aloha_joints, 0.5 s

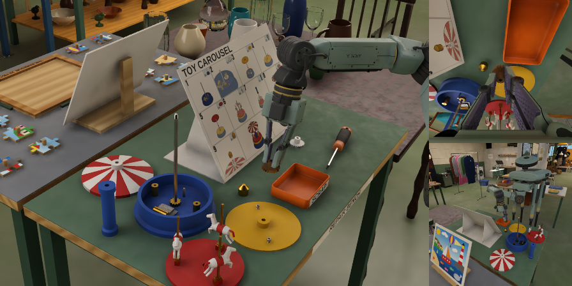R joints 61 106 -75 118 -58 83 138, 614 79 106, -5 27 -96, -98 -22 -1, 15. Torso joints 618. Base. Camera -20 1034 835, 55 -65 -52, -74 -67 4
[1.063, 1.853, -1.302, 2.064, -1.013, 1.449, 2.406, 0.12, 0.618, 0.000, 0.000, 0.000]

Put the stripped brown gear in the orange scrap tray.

[1.274, 1.779, -1.283, 2.219, -1.028, 1.479, 2.320, 0.07, 0.618, 0.000, 0.000, 0.000]
